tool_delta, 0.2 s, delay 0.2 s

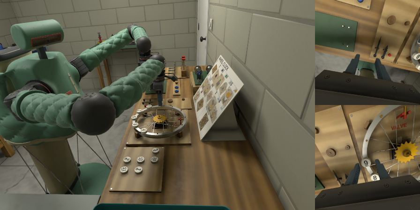R -25 484 925, 0 100 0, -7 0 -100, 45. L -97 430 1128, 0 100 0, -8 0 -100, 45. Base. Camera 559, -4 48 88, 100 8 0

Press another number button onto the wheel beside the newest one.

R499589486500500504497 L500501500 B500500500
